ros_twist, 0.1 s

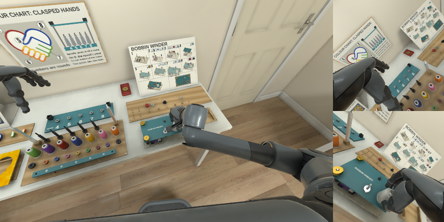R 474 -83 93, 0 0 -100, 97 22 0, 38, tips 16 20 124, 26 74 125, 6 75 125, -13 42 61. L 480 400 324, 0 1 -100, -100 -1 0, 96, tips 17 13 122, 29 -106 123, 6 -107 125, -18 -107 121. Base. Head -5 52. Camera 125 -6 644, 61 -5 -79, -9 -100 0

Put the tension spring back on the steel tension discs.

right_twist: {linear: {x: 0.001, y: 0.001, z: 0.058}, angular: {x: 0.00, y: 0.00, z: 0.00}}
right_gripper: {position: 0.039}
right_thumb: {thumb_x: 0.000, thumb_y: 0.000, thumb_z: 0.000}
right_index: {index_x: 0.000, index_y: 0.000, index_z: 0.000}
right_middle: {middle_x: 0.000, middle_y: 0.000, middle_z: 0.000}
right_ring: {ring_x: 0.000, ring_y: -0.002, ring_z: 0.015}
left_twist: {linear: {x: 0.000, y: 0.000, z: 0.000}, angular: {x: 0.00, y: 0.00, z: 0.00}}
left_gripper: {position: 0.096}
left_thumb: {thumb_x: 0.000, thumb_y: 0.000, thumb_z: 0.000}
left_index: {index_x: 0.000, index_y: 0.000, index_z: 0.000}
left_middle: {middle_x: 0.000, middle_y: 0.000, middle_z: 0.000}
left_ring: {ring_x: 0.000, ring_y: 0.000, ring_z: 0.000}
cmd_vel: {linear: {x: 0.000, y: 0.000}, angular: {z: 0.00}}
head: {pan: 0.00, tilt: 0.00}
